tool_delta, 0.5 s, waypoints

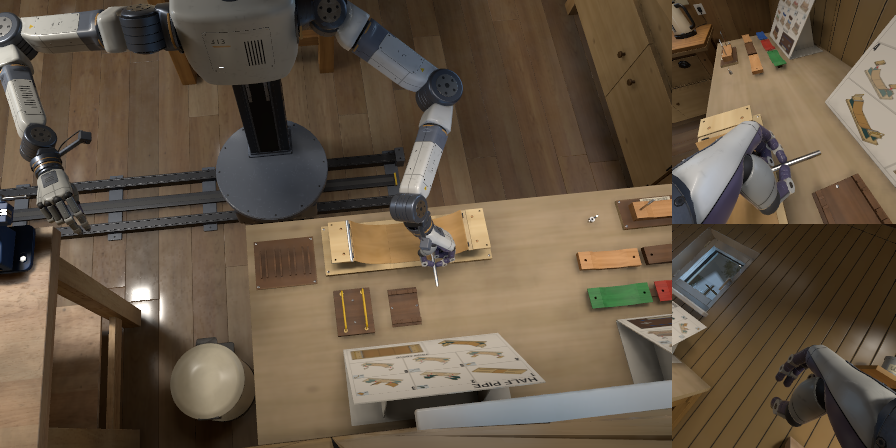R -557 1196 441, 38 62 -69, 29 -79 -54, 22, tips 15 28 124, 24 65 125, 6 65 125, -10 40 66, -22 39 59. L 277 1442 419, -9 88 -47, -98 -16 -11, 0, tips 18 -36 106, 19 -54 108, 7 -44 67, -10 -41 60, -22 -41 54. Base. Camera 1528, 1 94 35, 100 -1 0

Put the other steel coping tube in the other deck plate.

R500501500500500500501t500500500r500500500l500500500 L443414444500500500500t500497499i501503498m500500500r500500501l500500500 B500500500
